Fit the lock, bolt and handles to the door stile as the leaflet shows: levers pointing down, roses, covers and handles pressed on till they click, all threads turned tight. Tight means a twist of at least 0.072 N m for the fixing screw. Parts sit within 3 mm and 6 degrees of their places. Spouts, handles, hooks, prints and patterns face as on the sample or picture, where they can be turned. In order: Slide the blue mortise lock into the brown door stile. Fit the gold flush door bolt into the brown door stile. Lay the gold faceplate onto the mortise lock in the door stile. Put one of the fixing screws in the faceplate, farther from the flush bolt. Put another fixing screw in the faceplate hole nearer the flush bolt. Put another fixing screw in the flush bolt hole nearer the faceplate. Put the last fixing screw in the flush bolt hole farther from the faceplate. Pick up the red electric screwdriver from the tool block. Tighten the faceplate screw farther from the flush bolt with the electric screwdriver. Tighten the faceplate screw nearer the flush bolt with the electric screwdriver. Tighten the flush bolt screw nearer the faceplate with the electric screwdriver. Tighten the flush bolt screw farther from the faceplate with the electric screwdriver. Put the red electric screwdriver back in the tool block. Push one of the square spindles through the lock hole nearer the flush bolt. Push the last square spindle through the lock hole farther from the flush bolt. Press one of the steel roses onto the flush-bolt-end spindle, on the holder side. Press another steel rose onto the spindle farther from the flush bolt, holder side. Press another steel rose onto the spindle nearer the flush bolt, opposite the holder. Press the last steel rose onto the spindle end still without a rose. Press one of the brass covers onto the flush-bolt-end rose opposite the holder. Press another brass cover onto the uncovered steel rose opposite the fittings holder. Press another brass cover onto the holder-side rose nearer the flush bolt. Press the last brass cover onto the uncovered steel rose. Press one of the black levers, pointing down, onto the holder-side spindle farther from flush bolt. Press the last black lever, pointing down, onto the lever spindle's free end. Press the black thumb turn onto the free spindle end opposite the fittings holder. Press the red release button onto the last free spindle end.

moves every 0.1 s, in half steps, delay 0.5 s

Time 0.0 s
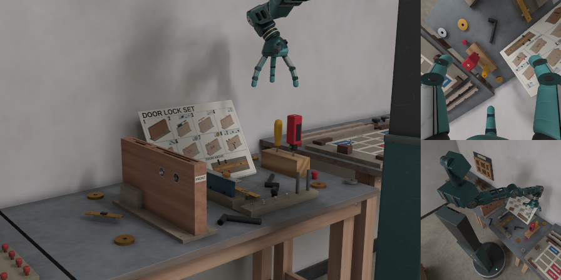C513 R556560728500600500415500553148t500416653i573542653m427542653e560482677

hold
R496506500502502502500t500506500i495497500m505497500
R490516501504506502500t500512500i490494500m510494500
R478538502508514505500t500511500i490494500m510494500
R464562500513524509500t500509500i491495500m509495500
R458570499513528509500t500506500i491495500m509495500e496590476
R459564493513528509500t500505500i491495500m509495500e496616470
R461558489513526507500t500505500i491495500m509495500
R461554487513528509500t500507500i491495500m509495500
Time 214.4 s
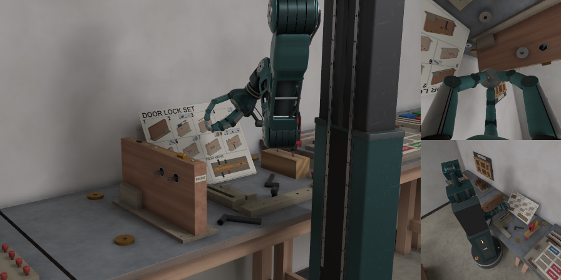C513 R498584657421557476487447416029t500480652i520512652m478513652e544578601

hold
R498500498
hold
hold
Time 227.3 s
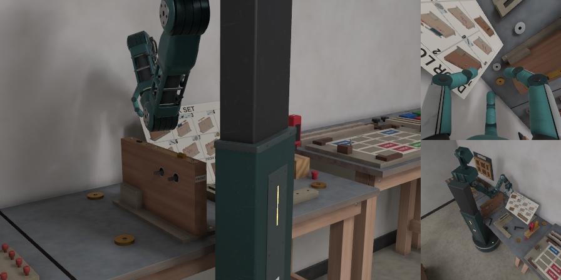C513 R449580681501600503451503413056t500463653i532518653m469518652e463571624

R472602504493530515500
R498608504489534521500
R516608501490538523500
R528598496493538519500
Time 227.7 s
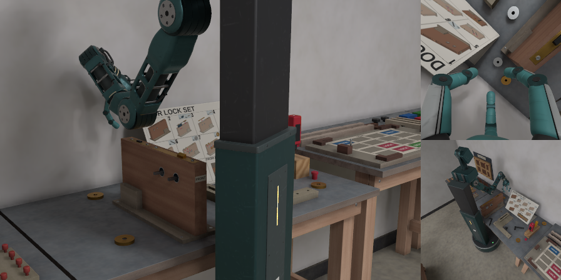C513 R428588677520598506436518425056t500463653i532518653m469518652e448567619

R534586492499534514500
R526562494501524508500
R516542497500514506500
R506520500500506502500
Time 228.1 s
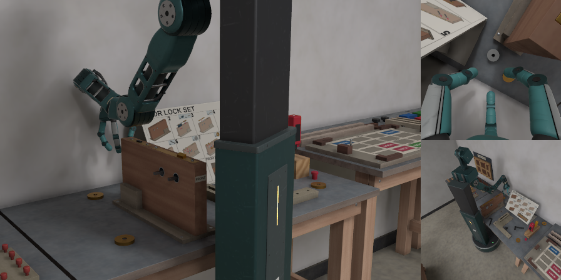C513 R423609677511599498420508440056t500463653i532518653m469518652e446566620

R502512500
hold
R500502500
hold
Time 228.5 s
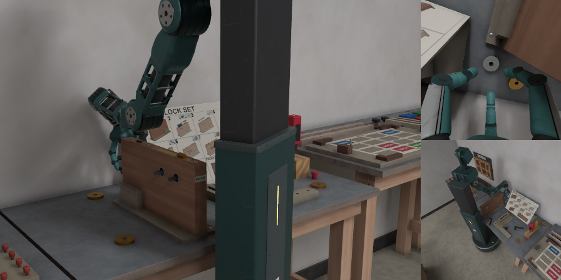C513 R428625676502600494409499459056t500463653i532518653m469518652e452569620

hold
R502510498
R502522498
R504538496
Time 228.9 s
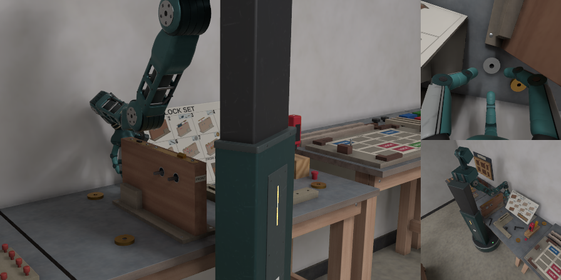C513 R429628676501600495408499460056t500463653i532518653m469518652e453569620

R504546496
R504546494
R502536496502500502500t500504500i497498500m502499500
R502526498t500506500i495497500m504497500
R500518500t500506500
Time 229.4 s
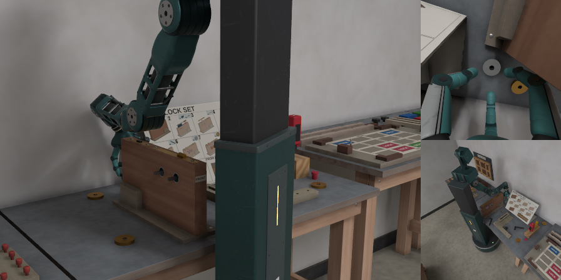C513 R429631676501600495408499460056t500463653i532518653m469518652e453569620

R500512500t500506500i495497500m504498500
Rt500506500i495497500m504498500
R500502500t500506500i495497500m504498500
Rt500506500i495497500m504498500
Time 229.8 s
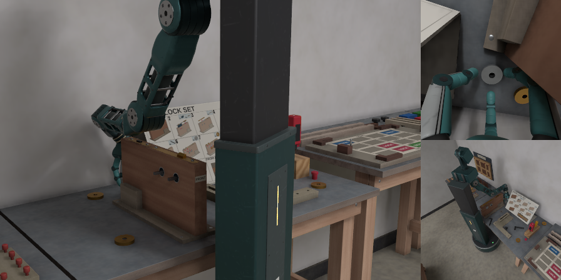C513 R430639675501600495408499460053t500465653i530518653m470517652e453570620

Rt500500499i494497499m504498500
Ri494496499m504498500
Ri496498499m504497500
Ri499499499m504497500
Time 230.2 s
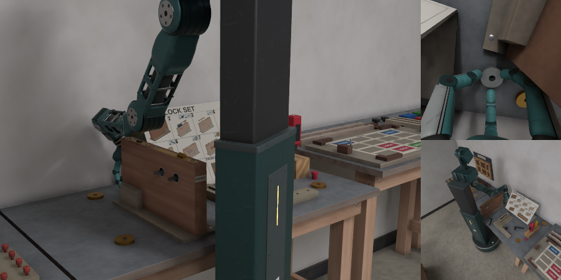C513 R430641675500600495408498460040t500473653i525514653m475515652e453570620

Rt500503499i495497498m503498499
Rt500506498i491495496m507496496
hold
Rt500504499i491495496
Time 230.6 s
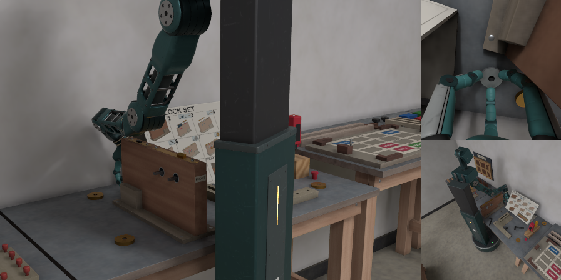C513 R430641675500600495408498460034t500473652i522513653m479512653e453570620

Rt500503499i490494496m507496497
Rt500504499i489493496m508496497
R500500500t500505498i487493495m509495496
R500490502t500506498i486492494m510494495
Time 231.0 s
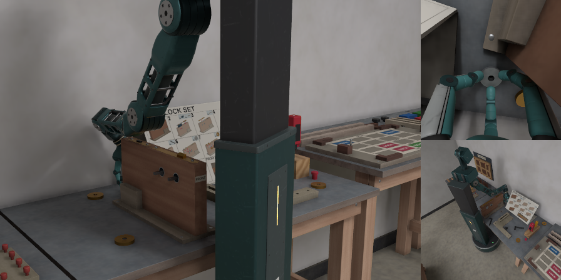C513 R430641675500600495408498460030t500477651i522512653m482511652e453570620

R500480504500498500500i485492493m511494495
R497466508500490498500t500508497i484491492m512493494
R489454511502480496500i483490491m513492493
R477440518507464491500t500509496i482490491m514492493
R469430522513450487500
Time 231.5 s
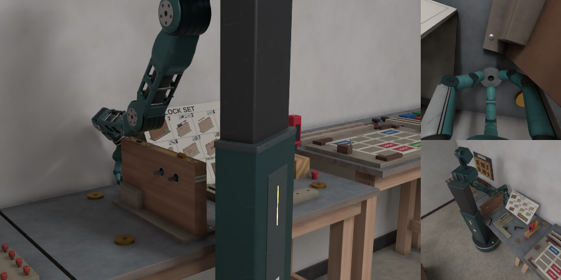C513 R430641675500600495408498460029t500477651i521512653m481511652e453570620

R469416522519448481500
R473402520525456478500
R487392513531474480500
R502390504535490482500
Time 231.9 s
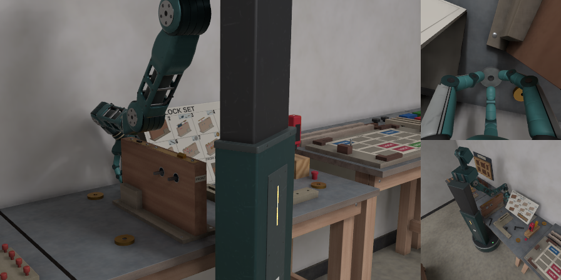C513 R429635677502600496411500454029t500477651i521512653m482511652e453570620

R520394497539510485500
R534398492543526489500
R549404489544540497500
R557408486544546501500
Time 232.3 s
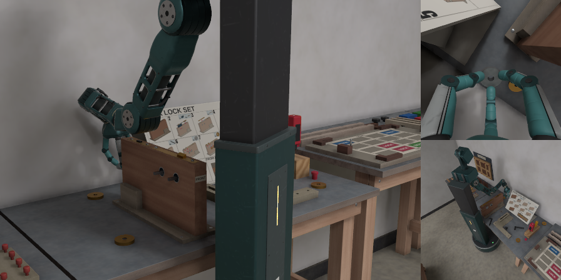C513 R423618681513599511432517428029t500477651i521512653m482511652e450570616

R565414489540546503500
R570416491536542504500
R574418491528536504500
R576418491522528502500
